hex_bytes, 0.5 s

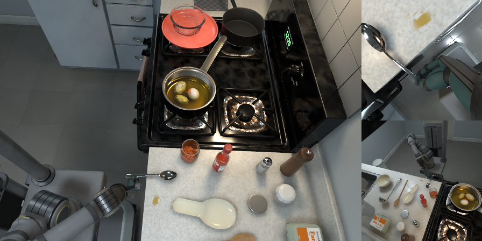R -119 931 290, 11 39 91, 17 90 -41, 0, tips 12 37 103, 19 45 105, 6 46 105. Camera 1833, 5 87 49, 100 -5 0

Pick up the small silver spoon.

87466575081A81484AFFF7C16DC8F98258A2871810892872
